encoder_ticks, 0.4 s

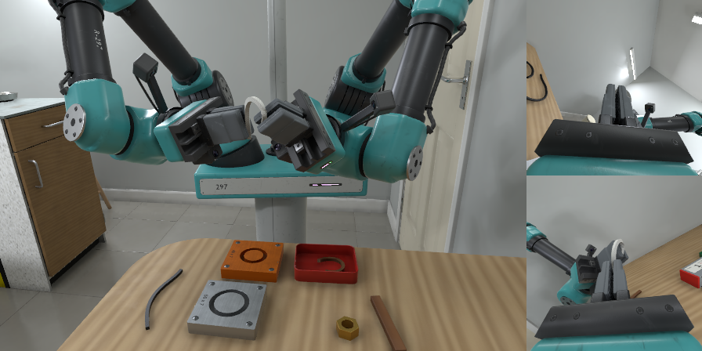R joints 2 39 106 109 70 37, 629 -52 1066, 48 86 20, 87 -43 -23, 4. L joints -5 47 109 140 83 46, 661 -7 1078, 69 -58 43, -68 -33 65, 4. Camera 1085 0 1165, -94 -5 -35, -4 100 -4
2072,2491,3252,3286,2842,2469,4,1995,2578,3288,3644,2993,2575,4

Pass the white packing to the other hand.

2073,2494,3259,3302,2853,2447,0,1993,2575,3298,3651,2982,2595,0
